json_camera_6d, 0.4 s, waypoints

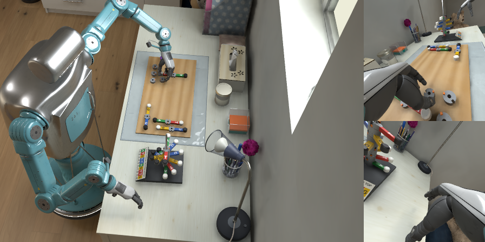R -223 322 1608, -3 57 82, 94 30 -17, 96, tips 15 -12 123, 21 106 124, 4 106 125. L -101 -237 2093, -34 75 57, -69 -61 40, 23, tips 15 -21 124, 15 -73 125, 6 -43 74. Base. Camera 1630, 3 -57 -82
{"right": {"position": [-0.223, 0.322, 1.608], "rotation": [0.343, -0.765, 0.545, 0.939, 0.299, -0.171], "gripper": 0.096, "thumb": [0.015, -0.012, 0.123], "index": [0.021, 0.106, 0.124], "middle": [0.004, 0.106, 0.125]}, "left": {"position": [-0.101, -0.237, 2.093], "rotation": [-0.645, 0.257, -0.720, -0.685, -0.611, 0.396], "gripper": 0.023, "thumb": [0.015, -0.021, 0.124], "index": [0.015, -0.073, 0.125], "middle": [0.006, -0.043, 0.074]}, "base": [0.000, 0.000, 0.000]}

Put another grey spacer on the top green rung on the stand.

{"right": {"position": [-0.223, 0.321, 1.608], "rotation": [0.344, -0.765, 0.545, 0.938, 0.302, -0.169], "gripper": 0.096, "thumb": [0.015, -0.012, 0.123], "index": [0.021, 0.106, 0.124], "middle": [0.004, 0.106, 0.125]}, "left": {"position": [-0.102, -0.227, 2.104], "rotation": [-0.645, 0.258, -0.719, -0.686, -0.611, 0.396], "gripper": 0.015, "thumb": [0.015, -0.027, 0.124], "index": [0.015, -0.069, 0.125], "middle": [0.006, -0.044, 0.074]}, "base": [0.000, 0.001, 0.000]}
